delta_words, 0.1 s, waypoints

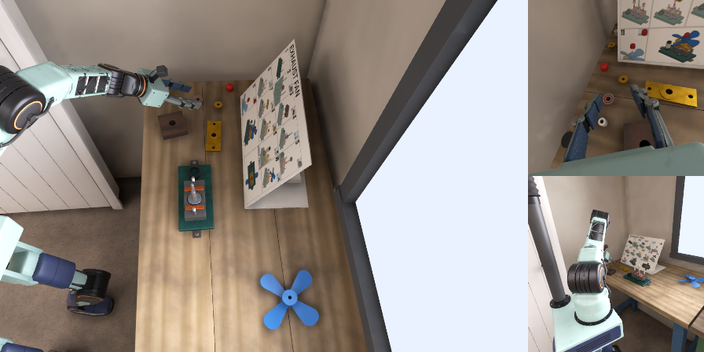R -157 977 804, 66 65 39, 52 -1 -86, 62. Base. Camera 1058, 7 88 47, 100 -8 0

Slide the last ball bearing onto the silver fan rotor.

R left 5 down 9 away 29 tipaway 1 ccw 1
